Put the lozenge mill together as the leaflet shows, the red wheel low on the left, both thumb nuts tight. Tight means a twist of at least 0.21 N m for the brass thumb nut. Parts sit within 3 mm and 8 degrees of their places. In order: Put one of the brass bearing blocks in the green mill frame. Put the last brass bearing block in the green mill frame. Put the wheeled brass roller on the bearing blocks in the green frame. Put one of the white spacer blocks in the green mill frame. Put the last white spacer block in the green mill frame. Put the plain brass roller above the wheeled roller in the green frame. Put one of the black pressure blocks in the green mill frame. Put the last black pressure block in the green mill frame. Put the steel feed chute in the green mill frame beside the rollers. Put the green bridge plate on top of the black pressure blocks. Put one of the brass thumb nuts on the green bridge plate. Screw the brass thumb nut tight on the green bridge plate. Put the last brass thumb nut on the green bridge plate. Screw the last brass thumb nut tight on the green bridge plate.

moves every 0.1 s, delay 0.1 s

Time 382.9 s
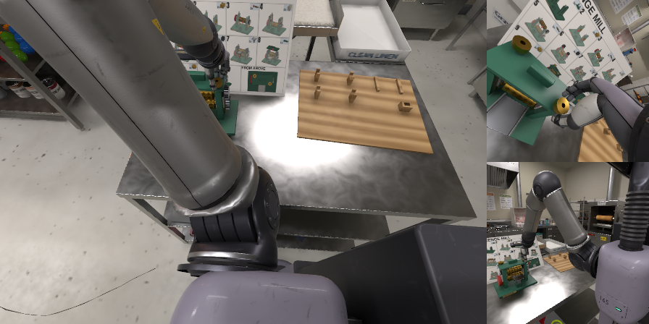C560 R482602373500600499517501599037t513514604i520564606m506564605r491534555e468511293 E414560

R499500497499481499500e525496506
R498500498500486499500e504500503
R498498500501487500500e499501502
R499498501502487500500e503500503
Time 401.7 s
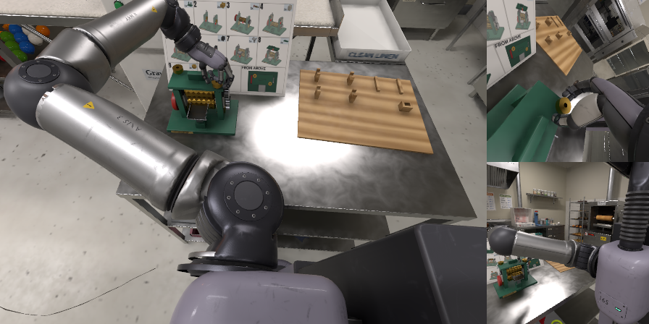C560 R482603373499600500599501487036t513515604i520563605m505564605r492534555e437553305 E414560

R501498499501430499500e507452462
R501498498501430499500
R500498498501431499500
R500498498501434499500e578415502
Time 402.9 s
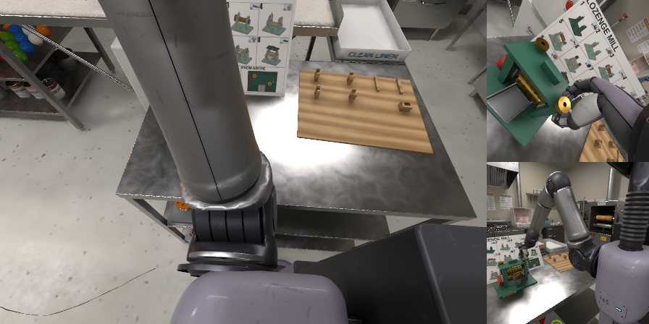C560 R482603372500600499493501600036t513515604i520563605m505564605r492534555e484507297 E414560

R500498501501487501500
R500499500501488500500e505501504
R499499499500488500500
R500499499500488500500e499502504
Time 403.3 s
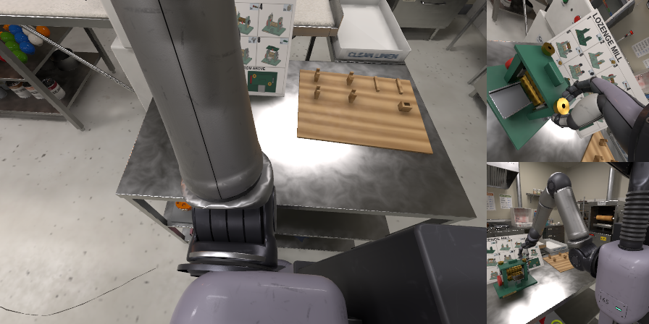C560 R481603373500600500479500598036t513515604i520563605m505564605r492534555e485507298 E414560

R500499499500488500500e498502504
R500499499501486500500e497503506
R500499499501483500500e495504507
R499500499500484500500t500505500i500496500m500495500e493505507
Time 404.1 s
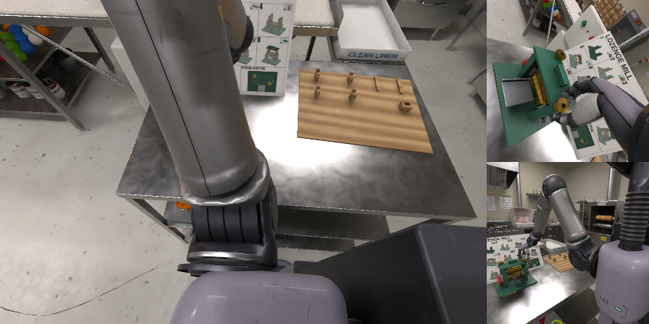C560 R482603372500600500453500588028t513519604i520559605m505559605r492534555e482509300 E414560

R499499500500534500500t500501500i500501501m500501500e438518485
R499500499500549500500t501515496i499496499m500495498r500500499e428524477
R498500498500553499500t502526491i498490497m499490495r500500497
R498500499501549500500t504532487i498486495m499486494
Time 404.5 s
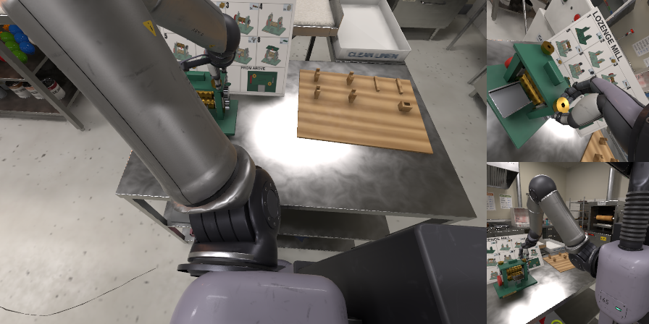C560 R482603372500600499489501599023t511521604i520557605m505556604r492534555e466513297 E414560

R499500501501548500500t506532486i498485495m499486494
R499499501501549500500i499485495m500485494r500500498
R499499501500551499500t506528489i499487496m500487495r500500498
R499500501500556499500t506524491i499490497m501490496r500500498
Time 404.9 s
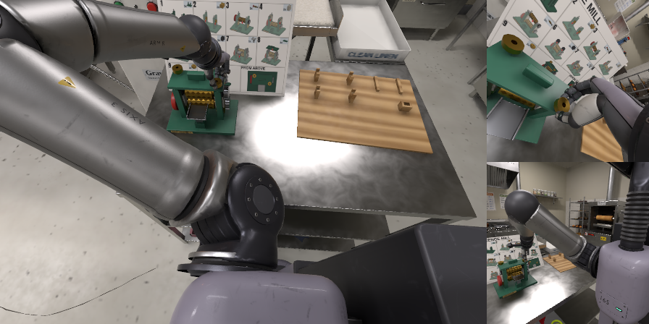C560 R482603373499600500543501590020t509523604i520555604m504554604r492534552e444528291 E414560

R499500501500562499500t507520494i499493498m500492497r500500498e466586509
R500500501500567499500t507515496i499495499m500494498r500500498
R500500501500570498500t507511498i499497500m500496499r500501498e497556533
R500500501500571498500t506508499i499498500r500501498
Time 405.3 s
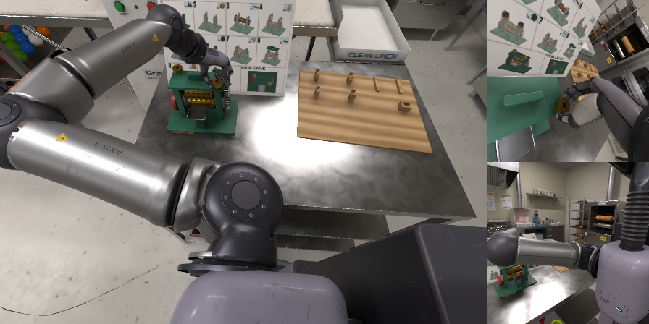C560 R481603373498600499591502542021t509522604i520556605m504555604r492534549e431555292 E414560

R500500501500571498500m501496499e518523550
R501500501500571499500t505508498m500496499r500501499
R501500501499570499500i500496499e532493553
R501500501499559500500t505510498i500495499m500495499r500501499e531481542
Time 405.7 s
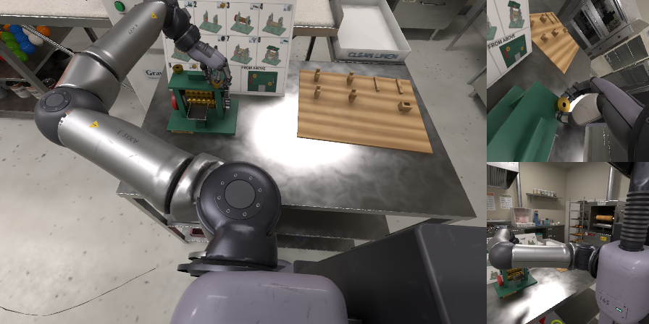C560 R481603373500600501593500462022t510522604i519557605m505556605r492535547e435565307 E414560

R501499501499543500500t505513497i499493498m500492498e527476531
R501499501500526500500t506517495i499491497m500490496
R501500501500513500500e512484510
Rt505515496i499492498m500491497
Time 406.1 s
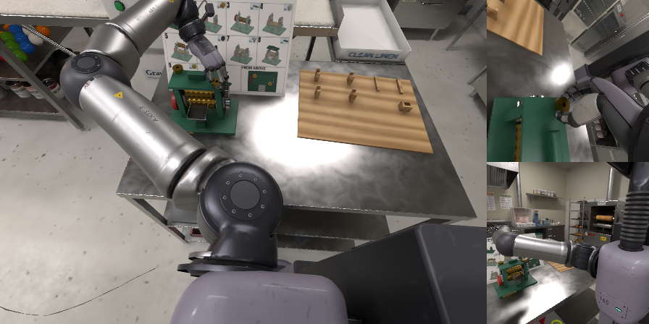C560 R481603373501600500565500424021t511523604i520557605m505556605r492536547e444559318 E414560

R502500501500502501500t505516496i499491498
hold
hold
Rt504513496i499493498m500493497
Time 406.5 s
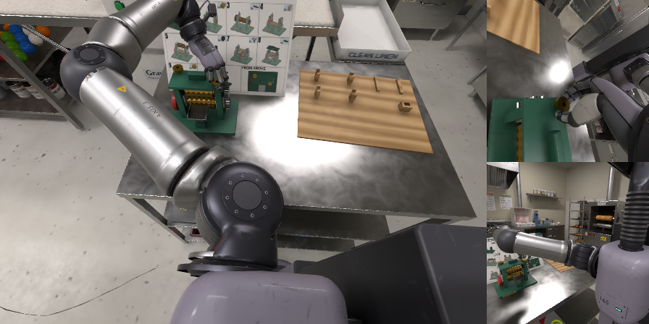C560 R481603373500600500562500422021t511523604i520557605m505556605r492536547e445557319 E414560

Rt502506499i499497499m500497499
Rt500499500i500501500m500501500
Rt500498500i500502500m500502500
Rt501497500i500503500m500503500
R501499500t501496500i500504500m500503500
Rt501494500i500504500m500505500r500499503
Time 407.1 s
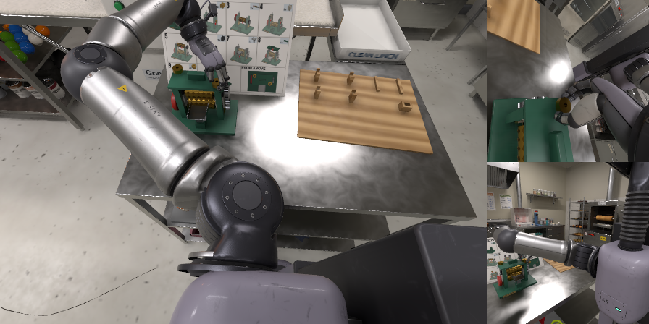C560 R482603373500600500562500422028t511520604i520560605m505560605r492536547e445557318 E414560

Rm501505500r500498505
Rt501497500m501503500r500498506
Rr500499505
R500499499500499500500r500500504
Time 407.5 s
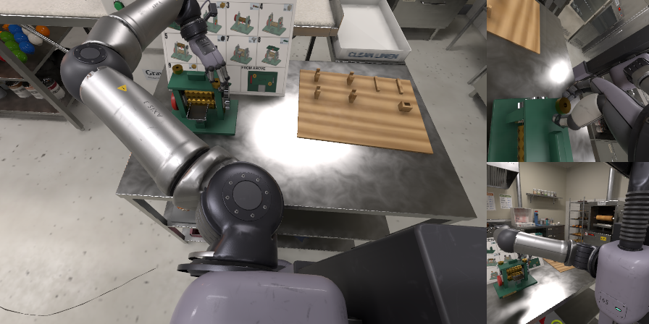C560 R482603373500600500562500422037t512515604i520563605m505564605r492534552e445556318 E414560

R500499499500484500500
R500500499500463500500
R500499498501445500500
R499499498501436500500
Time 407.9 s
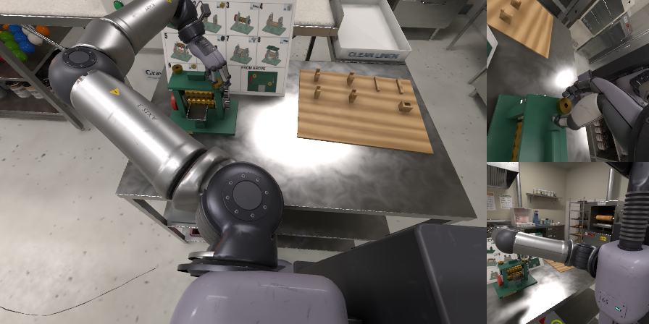C560 R482603373499600500579500439037t512515604i520563605m506564605r492534555e443556315 E414560

R500498498500433499500e477485450
R500499499500432499500
R501498499501431499500
R500499499501431499500
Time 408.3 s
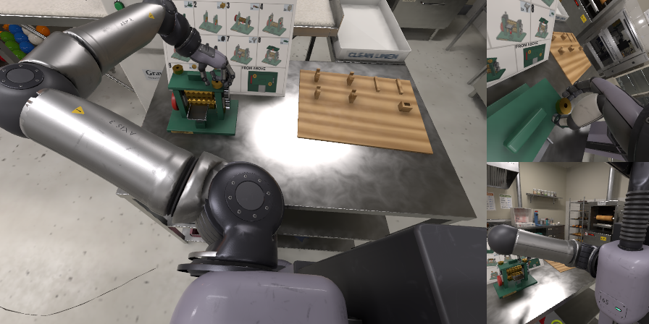C560 R482604373499600499599501511037t512515604i520564605m506564605r492534555e436551300 E414560

R501498498501432499500
R501498498501432499500
R501498498501435500500e581415504
R500498499501438500500
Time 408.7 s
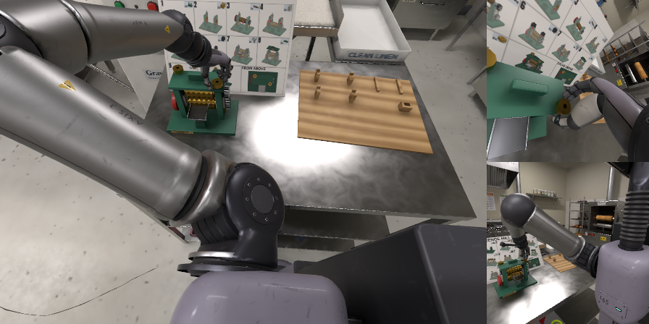C560 R482603373499600499562501578037t512515604i520564605m506564605r492534555e443530291 E414560

R500499499502446500500
R499499499502460500500
R498499499501473500500e559484511
R498499498500482500500e532494506
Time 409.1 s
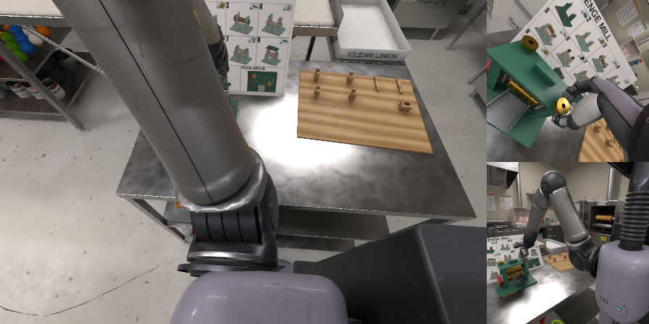C560 R481603373500600500509500600037t512515604i520564605m506564605r492534555e476508295 E414560

R499500497499486500500e510499503
R500500499500486500500e500501502
R500498501502486500500e502501503
R499498501502485500500
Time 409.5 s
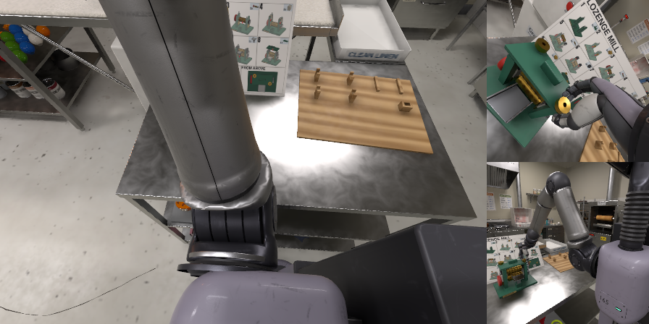C560 R482603372500600499492501600037t512515604i520564605m506564605r492534555e483507297 E414560

R499498500501486500500e506500504
R500499499501486500500e502501505
R500499499500485500500
R500499499500483500500e497503506
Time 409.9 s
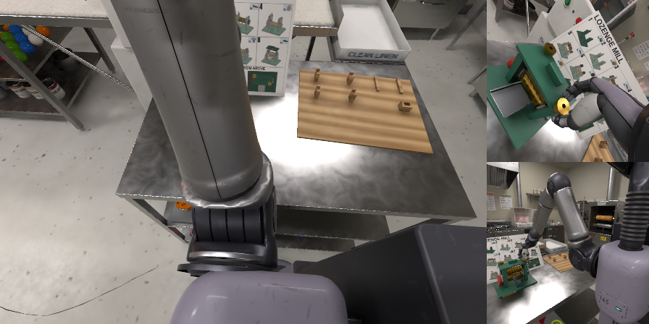C560 R481603373500600500476500597037t512515604i520564605m506564605r492534555e485507298 E414560

R499499500500483500500t500505500i500496500m500495500e494504506
Re490505505
Ri500496500m500495500e488504503
Rt500499500i500496500m500495500e487503501
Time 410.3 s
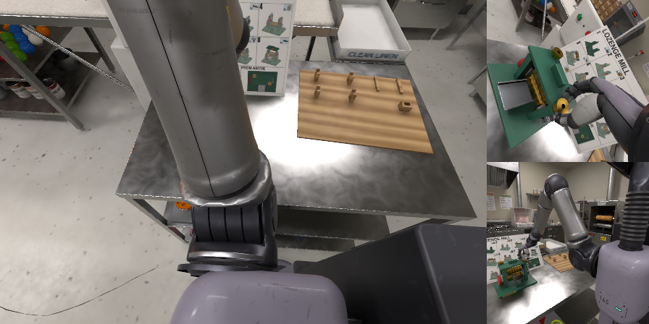C560 R481603373500600500460500592030t512518604i520560605m506560605r492534555e483508300 E414560

R500499499500509500500t500502500i500499500m500499500e471507497
R500500499500528500500t501514497i500495499m500495498r500500499e442516488
R499500499500543500500t503529490i499489496m499489495r500500497e431522481
R498500499500548499500t505538482i498482494m499483492
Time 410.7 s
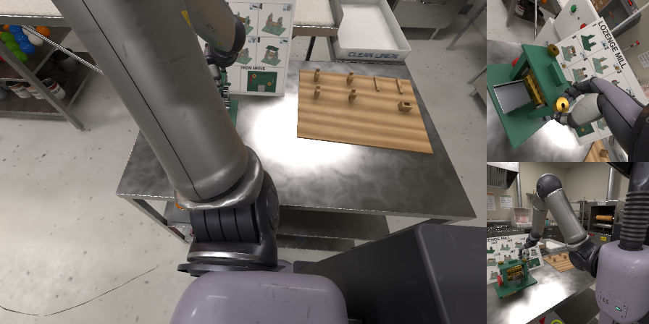C560 R481603372500600499476501597024t512520604i520557605m505556604r492534555e474510298 E414560

R498500500501547500500t506535483m499485493
R499499501501547500500t509535484i498482494m499483493r500500498
R499499501501548500500t509532486i498484495m500485494r500500498
R499500501500550499500t509526490i498488496m501489496r500500498
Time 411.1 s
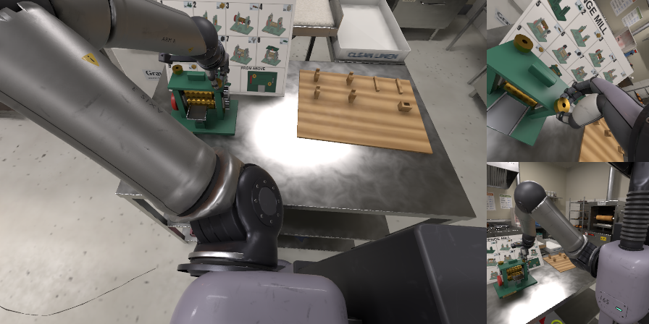C560 R481603373499600499529501596019t508523603i521555604m504554604r492534551e452521292 E414560

R499500501500554499500t510520494i497492498m501493498r500500498e447592497
R499500500500558499500t511515496i498495498m499496498r500501498
R499500501500562499500t511511498i498497499m499497499r500501498
R499501501500563499500t509508499i499498500m500498500r500501498e495555528
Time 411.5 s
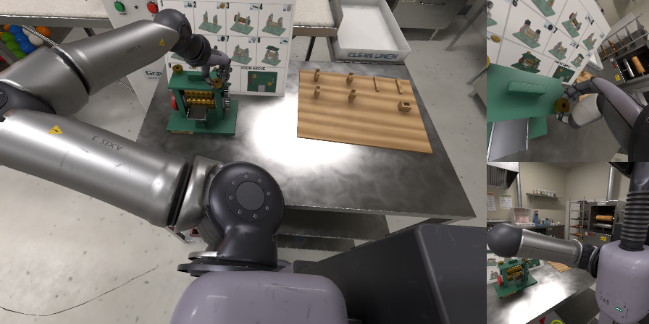C560 R482603373499600499579501561021t509522604i520556605m505555604r492535549e432549290 E414560

R500500501500563498500t507506499i499498500m501499500
R500500501500563498500i499497499m501498499r500501499
R500500501500563499500t506507499m500497499e519515546
R501500501500560499500t507511498i499494499m500494498
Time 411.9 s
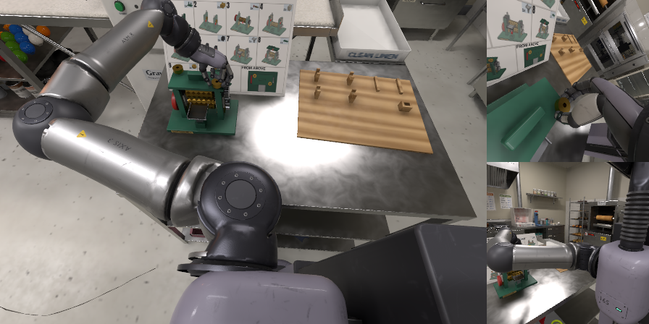C560 R481603373500600500600500494023t511521604i520557605m505557605r492536547e432564300 E414560

R501499500500548499500t506517495i499491498m499490497
R500499498500533500500t502520493i499491497m499487495
R499499498500519500500t502518494i499493498m499488496e510491513
R499499498t501516495m500489496
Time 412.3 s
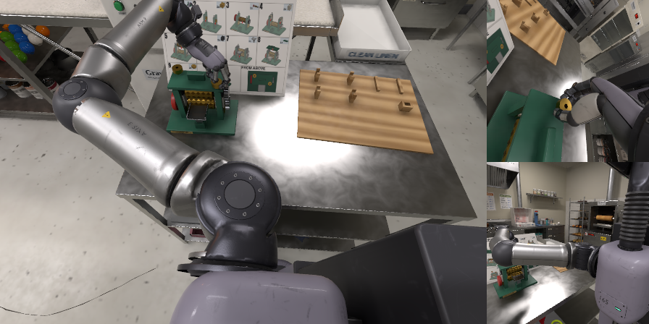C560 R482603373501600500584500445020t516523604i520554604m505557605r492536547e439565312 E414560

R499499498500504501500t500514495i499494498
Rt500513496i499495498m500492497
Rt499511497i499496499m500493498
Rt499510497i499497499m500492497
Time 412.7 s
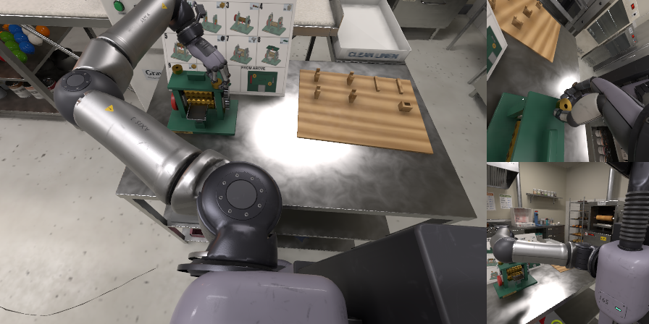C560 R482603373500600500581500441020t515523604i520554604m505557605r492536547e440563313 E414560

Rt499511497i499496499
Rt499510497
Rt500505499i500498500m500496499
Rt501500500i500501500m500500501
Rt500499500i500502500m500502500
Rt500497500i500503500m500503500
Rt499496500i500504500m500504500
Rt499493500i500507500m500506500r500499502
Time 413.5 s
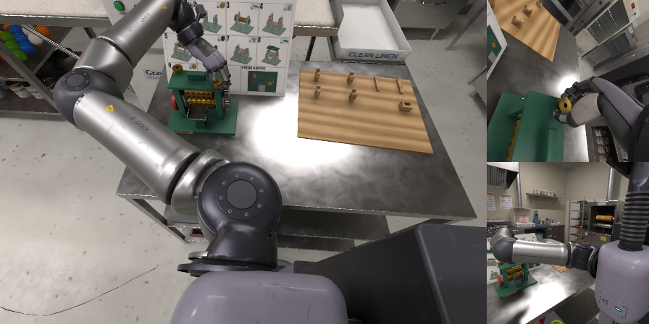C560 R482603373500600500581500441026t516520604i520558605m506560605r492536547e440563313 E414560

Rt498494500i500507500m500504500r500498505
Ri500504500r500498506
Rt498498500
Rr500500504
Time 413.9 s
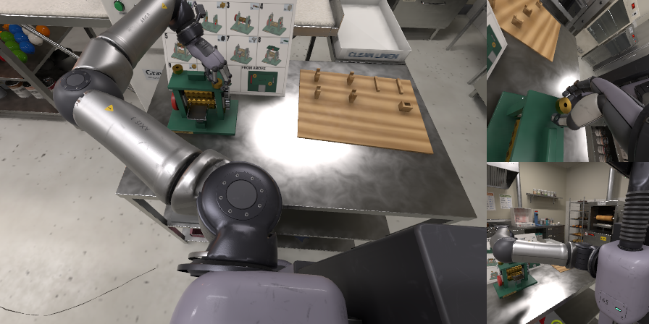C560 R482603373500600500581500441038t514514604i520565605m506565605r492534552e440563313 E414560

R500499499500487500500
R500499499500467500500
R500499499500450500500
R500499498500441500500
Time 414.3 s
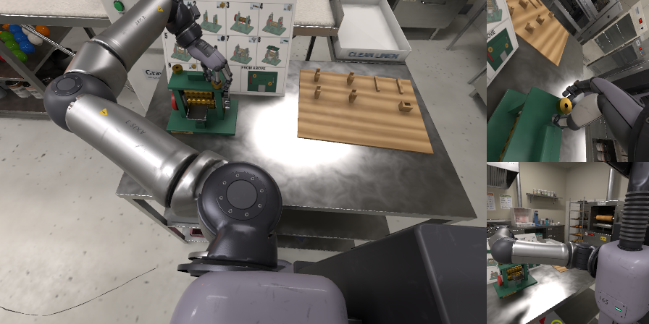C560 R481604373499600500591501459039t513513604i520565605m506565605r492534555e438563310 E414560

R500498498500437499500
R500499499501436499500e489474457
R500498499501436499500
R501498499501436499500
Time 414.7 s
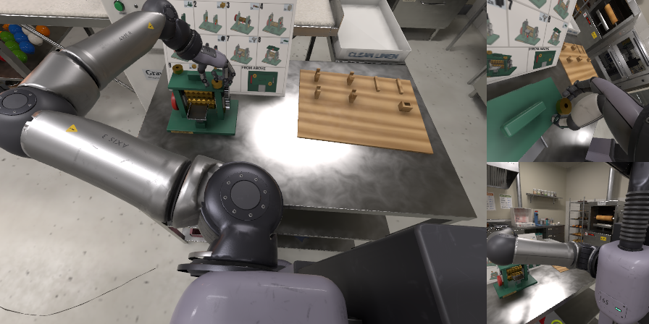C560 R481604373499600499596501529039t513513604i520565605m506565605r492534555e432556296 E414560

R501498498501439499500
R501498498501443499500
R501499498502449499500e569414507
R501499499501460499500
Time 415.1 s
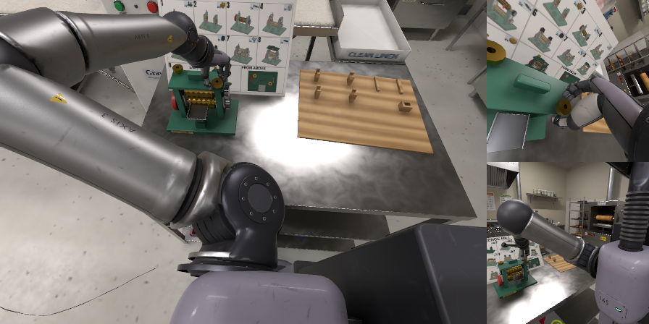C560 R481603373499600499555501584039t513513604i520565605m506565605r492534555e440534290 E414560

R501499499501472499500e558453511
R500499499500484499500
hold
R499499499500497500500
